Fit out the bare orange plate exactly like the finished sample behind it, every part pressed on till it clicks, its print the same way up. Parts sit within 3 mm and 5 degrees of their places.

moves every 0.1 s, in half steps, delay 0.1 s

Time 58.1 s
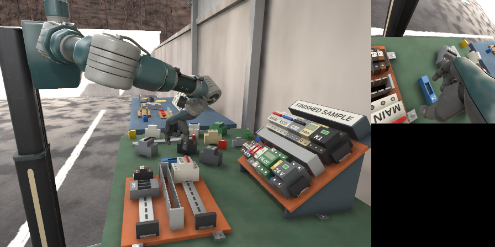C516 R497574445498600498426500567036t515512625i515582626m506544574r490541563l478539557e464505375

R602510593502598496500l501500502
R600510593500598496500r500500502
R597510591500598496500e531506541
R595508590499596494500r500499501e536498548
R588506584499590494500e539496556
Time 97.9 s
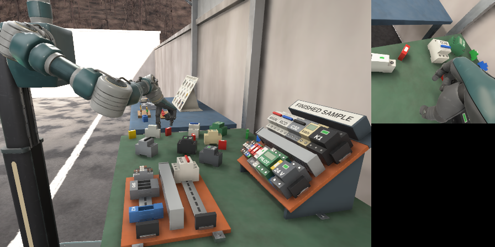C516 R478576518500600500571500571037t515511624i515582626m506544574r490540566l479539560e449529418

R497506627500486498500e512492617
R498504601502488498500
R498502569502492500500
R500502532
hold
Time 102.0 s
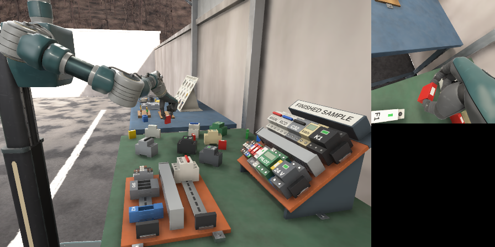C516 R479572542501600501563499577018t515524624i515569625m506543567r490540560l479540554e452527441

R491490374498516502500m500500497r500501498l500500498e493496386
R490494364498518502500e482498377
R490496364498520500500m500501498r499501499l500501499e471496376
R492494364500520500500
R490496364500520500500
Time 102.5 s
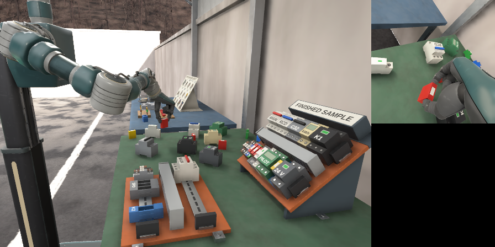C516 R477569509501600501575499566018t515524624i515569625m506544564r490541557l479540552e449526412

R490498364498518500500m500501499r500501499l500501499
R492500366498518500500
R492502366498520502500e427468392
R490502366498520500500e419460397
R490502366500518500500e410456404
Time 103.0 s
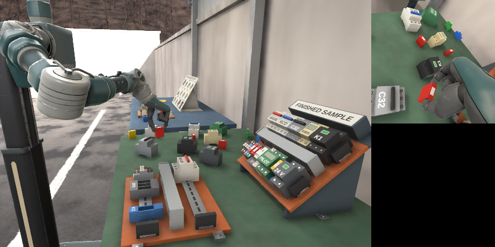C516 R475569473501600501585499552019t515524624i515569625m506545562r490542556l478541551e433522382

R490502366500518500500e405450412
R492504366498520500500
R492504366498520500500
R490504366500520500500
R490506366500518500500
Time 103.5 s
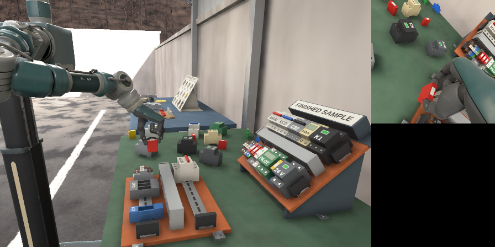C516 R474570437501600500593499536019t515524624i515569625m506545562r490542556l478541551e408509360

R491514372500518500500
R494522382498518500500
R494530412498512500500
R494532446498508500500
R495522478500504500500
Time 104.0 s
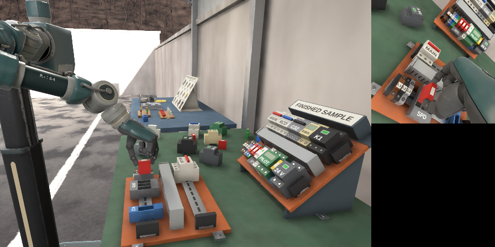C516 R472576407501600500597499523019t515524624i515569625m506545562r490542556l478541551e389497353

hold
R498498502
hold
R498500502
R496508504
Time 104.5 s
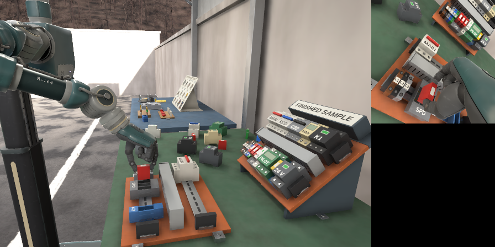C516 R472578405501600500598499522019t515524624i515569625m506545562r490542556l478541551e388496353

R495516507
R497518506
R496516504
R498510502
hold
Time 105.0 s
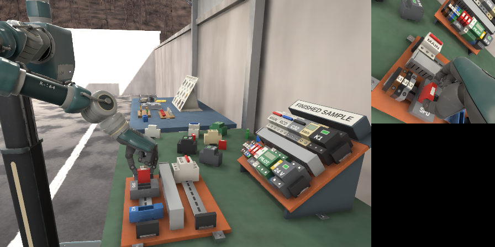C516 R472581406501600500598499522019t515524624i515569625m506545562r490542556l478541551e389498353

hold
R496506500t503527491i504474491m500499501l500500501
R496508500t505539484i506463483
R496512500i506462483
R494514501t505539483i506461482m500501500r500501500l501500500
R494518501
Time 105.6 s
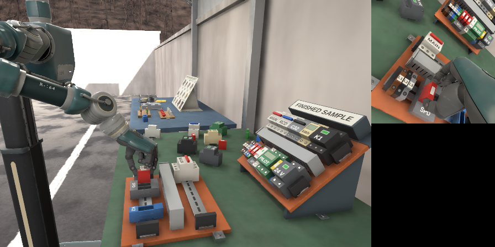C516 R472582406502600500598498522017t515525624i516569625m506544563r490542556l478542552e389498353

R494524499
R494528499498502502500
R494532497
hold
hold
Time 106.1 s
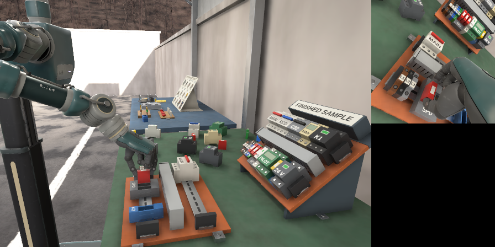C516 R472583406503600500598497521017t515526623i516570625m506545563r490543556l478542551e390499353

R496514500
R496506502
hold
hold
hold
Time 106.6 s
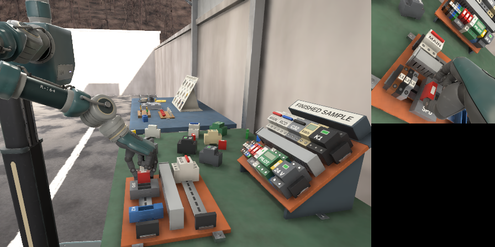C516 R472584406502600500598498521017t515526623i516570625m506545563r490543556l478542551e390499353

R496502502500500500500t502521494i503478494
R498498502t500499500i500499500
R498498502i500501500
R498496502t500499500i500501500
Rt500499500i500502500
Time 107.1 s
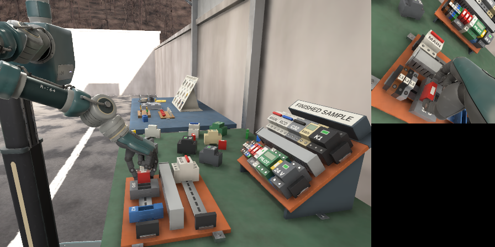C516 R472583406502600500598498521020t515523624i516572625m506545563r490543556l478542551e390498353

R498492502t500499500i500502500
R497478506t500490500i500509500m500499504r500498503l500499501
R498464516t500486500i500514500m500500506r500499503l501497503
R499466544500496500500t500483500i499517500m500500506r500498507l500498505
R499476575500494500500t500485500i499515500m500500505
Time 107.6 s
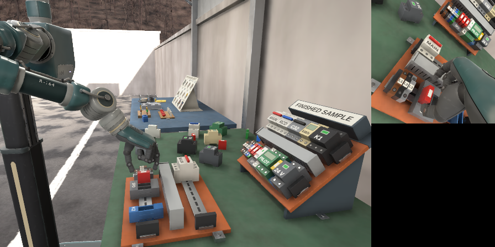C516 R472578408502600500598498521038t515512624i515584625m506545568r490542559l479539554e389497353

R496490605500492500500i500508500m500499504r500500503l500500502
R494496623500490500500i500502500m500499504r500500502l501500502e567550524
R489498632500490500500r500500502e578554533
R485496631498490500500
R479496631500490500500l500500502
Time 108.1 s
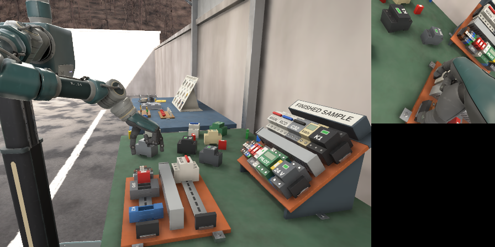C516 R470576437502600500596498529055t515499624i515594625m506544574r490541565l479539558e403508358

R477496630500490500500
R473498628500490500500
R469498629500490500500e576556582
R465498627500488500500e573552592
R460500625500488500500e566550599
